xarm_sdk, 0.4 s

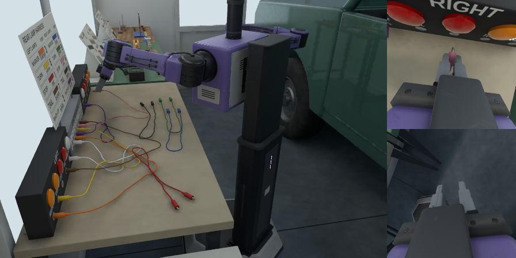R 399 -410 119, 42 0 -91, -1 -100 0, 30. L 676 226 62, 33 37 -87, 75 -67 0, 12. Base. Camera -648 1110 626, 56 -69 -46, -78 -63 0
right.set_servo_cartesian([399.4, -410.2, 118.6, -179.8, -25.1, -0.5])
right.set_gripper_position(272)
left.set_servo_cartesian([676.2, 226.5, 62.0, -179.7, -29.7, 48.1])
left.set_gripper_position(108)
base.move(0.0, 0.0, 0.0)

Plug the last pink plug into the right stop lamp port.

right.set_servo_cartesian([399.4, -410.1, 118.7, -179.7, -25.1, -0.5])
left.set_servo_cartesian([690.2, 243.1, 47.2, -180.0, -30.0, 50.0])
left.set_gripper_position(1)
